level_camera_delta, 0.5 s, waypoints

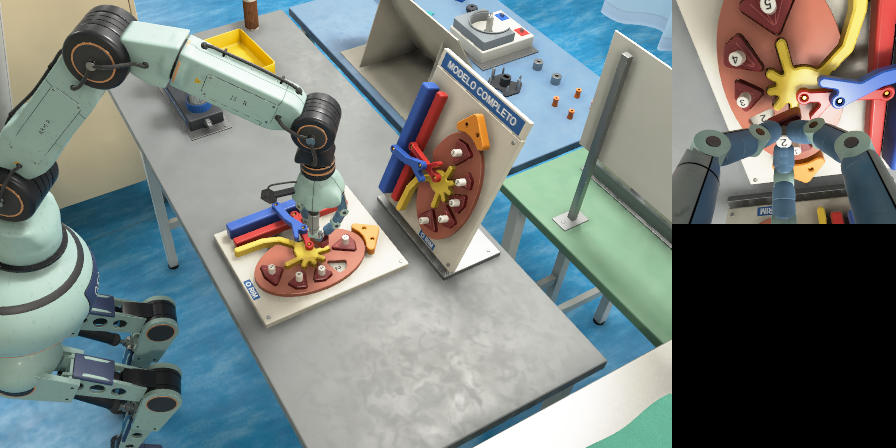R -26 1004 928, 1 100 -1, 21 1 98, 7, tips 0 -11 146, 10 5 146, -11 6 146. Base. Camera 1104, 0 73 68, 100 0 0

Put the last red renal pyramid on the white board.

R535534481500499499493t500509495i489494493m512492493
